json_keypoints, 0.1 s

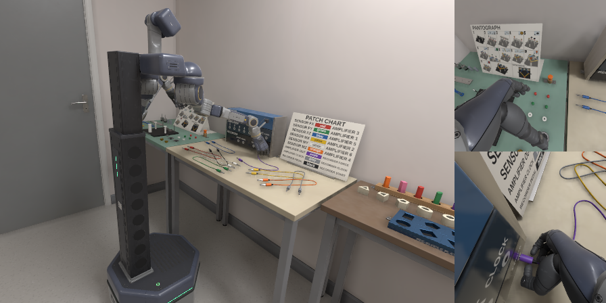R 672 -170 32, 50 43 -75, 0 -87 -50, 12, tips 17 28 107, 17 66 108, 6 44 74, -10 40 66, -21 39 60. L 423 435 251, 10 -42 -90, -81 -57 18, 96, tips 15 12 123, 21 -106 124, 4 -106 125, -13 -107 122, -28 -104 102. Base. Camera -505 -1116 496, 64 70 -30, 75 -66 6
{"right": {"points": [612.1, -221.5, 122.7, 671.8, -156.3, 40.1, 671.8, -183.9, 24.3], "thumb": [17.1, 28.1, 106.9], "index": [17.4, 65.9, 107.9], "middle": [6.3, 44.0, 73.8], "ring": [-10.0, 40.0, 66.0], "little": [-21.1, 38.9, 59.5]}, "left": {"points": [410.6, 486.2, 359.2, 376.2, 402.4, 261.5, 469.6, 468.1, 241.1], "thumb": [15.1, 12.0, 123.1], "index": [21.1, -105.7, 124.2], "middle": [4.0, -106.2, 125.3], "ring": [-12.5, -106.9, 121.5], "little": [-28.1, -104.4, 102.2]}, "base": [0.0, 0.0, 0.000]}

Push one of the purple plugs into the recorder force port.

{"right": {"points": [617.5, -221.9, 121.9, 677.3, -156.4, 39.5, 677.3, -184.5, 23.5], "thumb": [17.0, 28.0, 106.8], "index": [17.7, 66.3, 107.3], "middle": [6.3, 44.0, 74.0], "ring": [-10.1, 40.0, 65.5], "little": [-20.8, 38.8, 59.5]}, "left": {"points": [410.7, 486.1, 359.2, 376.3, 402.3, 261.4, 469.7, 467.9, 241.1]}, "base": [0.2, 0.0, 0.000]}
